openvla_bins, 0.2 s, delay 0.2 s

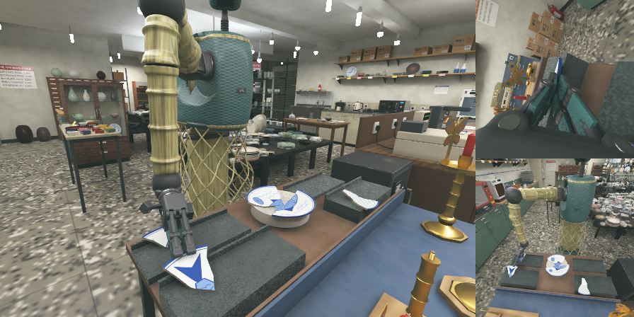R -126 213 513, 38 61 -69, -27 79 55, 6. Base. Camera 1213, 2 -96 -28

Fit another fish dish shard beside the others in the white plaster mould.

129 117 126 128 127 128 0 128 128 128
